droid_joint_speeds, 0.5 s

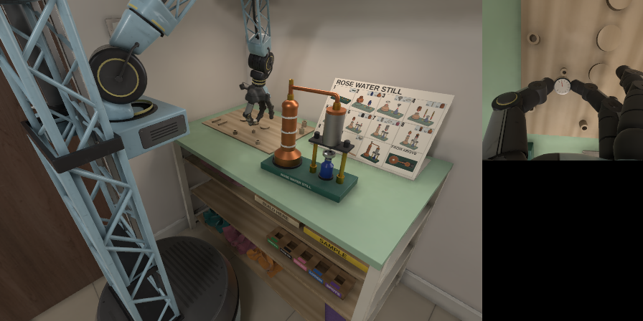R joints 21 43 23 117 -13 22 9, 640 34 834, 3 18 -98, 100 0 3, 25, tips 0 -26 175, 30 94 176, 0 23 177, -30 94 176. Torso joints 520. Base. Camera -203 -708 1285, 60 61 -52, 69 -73 -5

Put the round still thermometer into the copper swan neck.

[0.41, -0.30, 0.20, 0.13, 0.09, 0.23, -0.29, 0.93, 0.000, 0.000, 0.000, 0.000, 0.000, 0.000, 0.000, 0.000, 0.000, 0.000, 0.000, 0.000, 0.000, 0.000, 0.000, 0.000]
